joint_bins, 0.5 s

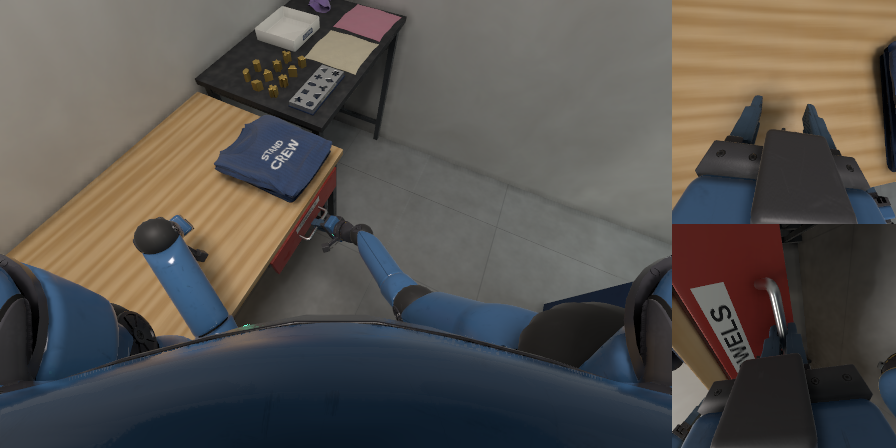R joints -20 13 51 69 -32 -1, 544 74 685, 46 70 -54, -25 -49 -84, 12. L joints 32 -9 130 -6 -86 15, 401 446 909, 42 39 -82, 73 -68 5, 59. Torso joints 662. Base. Head 0 63. Camera 93 -1 1567, 46 0 -89, 0 -100 0

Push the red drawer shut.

125 134 120 132 132 125 0 128 128 128 128 128 128 161 128 128 128 128 128 128
